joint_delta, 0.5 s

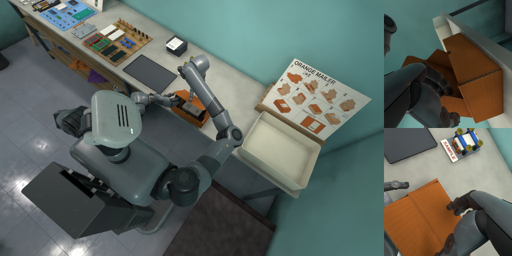R joints 71 27 -54 91 69 -104 51, 543 21 974, -48 -21 -85, 81 25 -53, 96, tips 17 -13 122, 29 105 124, 6 107 125, -18 107 121. L joints -8 51 -30 131 30 -10 -68, 523 123 901, 96 -12 -26, 9 99 -12, 33, tips 17 -22 124, 26 -71 125, 6 -72 124, -15 -72 121. Torso joints 615. Base. Camera 4 -237 1775, 41 17 -89, 55 -83 10

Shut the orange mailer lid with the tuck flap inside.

Rt500498499i500501500m500500500r500500500 L490568555587602354597499t500500500i500501500m500500500r500500500 B500500500
